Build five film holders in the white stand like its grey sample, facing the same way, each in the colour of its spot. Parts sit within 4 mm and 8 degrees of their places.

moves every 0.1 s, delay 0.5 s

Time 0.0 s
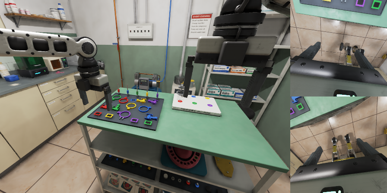C527 R539532309500600500593500463110e589509268 L451561348500600500593500463110e402501295 E522527

hold
B501500502
B503500509
B507500518
B511500526
B515500534
L499500500 B517501543
R499500501 B520501550
B523501557
B526502563
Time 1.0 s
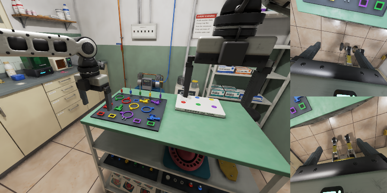C527 R539532309500600500593500463110e589509267 L451561348500600500593500463110e403501296 E522527

B527502568
L499501500 B529502572
B531502576
B532502579
B532502581
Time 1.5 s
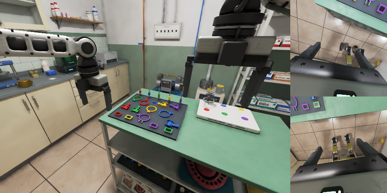C527 R539532309500600500593500463110e589509265 L451561348500600500593500463110e403501296 E522527

R499500500 L499500500 B533503582
B533503582
B532503580
B531502578
L500499499 B530502575
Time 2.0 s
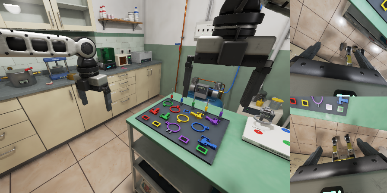C527 R539532309500600500593500463110e589509263 L451562348500600500593500463110e404501296 E522527

B529502572
B527502567
L500500500 B525501561
B522501554
B519501547
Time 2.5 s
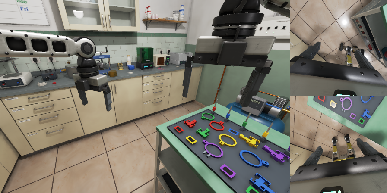C527 R538532309500600500593500463110e589509264 L451562348500600500593500463110e404501296 E522527

R500500499 B516501540
L500500500 B513500533
L501500500 B509500524
B506500515
R501499499 L501499500
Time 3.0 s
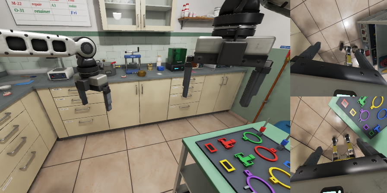C527 R538532309500600500593500463110e589509265 L451561348500600500593500463110e403501296 E522527

hold
hold
hold
hold
hold
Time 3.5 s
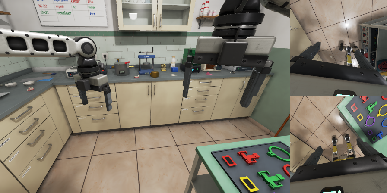C527 R538532309500600500593500463110e588509268 L451561348500600500593500463110e402501295 E522527

hold
E495501
E476504
E448509
E415514
E385519
E363523
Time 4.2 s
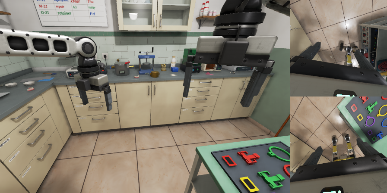C527 R539532309500600500593500463110e589509268 L451561348500600500593500463110e402500295 E522527

E349525
E347526
E354524
E372521
E399517
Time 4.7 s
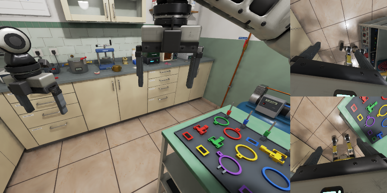C531 R505530318500600500600500501110e567507299 L409560322500600500600500501110e384499254 E500531

E433511
hold
hold
hold
hold
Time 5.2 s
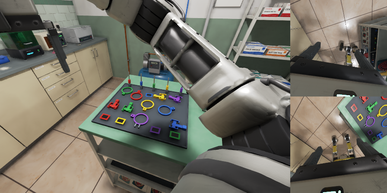C538 R440528297500600500570500571110e497505326 L369557232500600500570500571110e398496166 E455538

hold
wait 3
R500500498499501500500
R499500496497502501500
R499501493495504502500
R499501490493506502500e503500503
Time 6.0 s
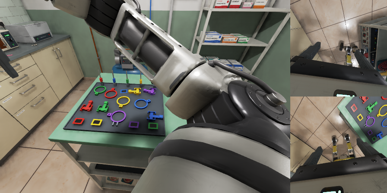C540 R429527286500600500557500582110e480504325 L371556210500600500557500582110e411496150 E445540

R498501487491507502500e504498503
R498500484489509502500e504499504
R498498480486511501500e505501505
R498497477484513500500e505501505
R498495475482515500500e507501507
R499491473480516498500e508502508
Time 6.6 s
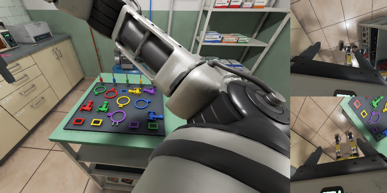C540 R428527283498600493562507578110e481505326 L371556210500600500557500582110e411496150 E445540

R500488472477518496500e508503508
R500484471474520494500e510503509
R500479471472521491500e510503509
R500474472470522488500e510503509
R499470474468523485500e511503509
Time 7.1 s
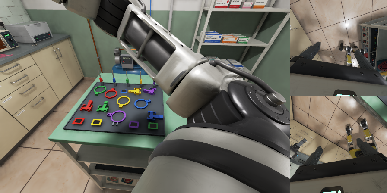C540 R427526271492594468577526558110e484505328 L371556210500600500557500582110e411496150 E445540

R498465478466523481500e512504510
R496461483464523477500e513504510
R494458490462523474500e513505510
R491456497460522471500e514506510
R488456505458521468500e515505510
